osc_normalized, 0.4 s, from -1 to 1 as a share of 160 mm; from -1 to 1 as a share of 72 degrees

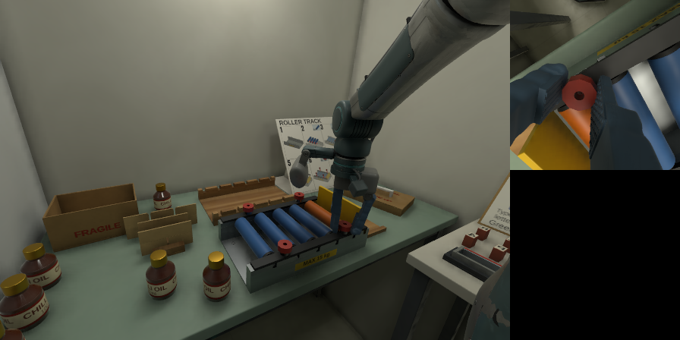R 365 -188 72, -1 -1 -100, 76 65 -1, 27. Base. Camera 60 212 377, 82 -46 -34, -48 -88 3

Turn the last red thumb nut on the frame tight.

[0.015, -0.076, -0.001, 0.003, -0.005, -0.713, 0.60, 0.000, 0.000, 0.000]
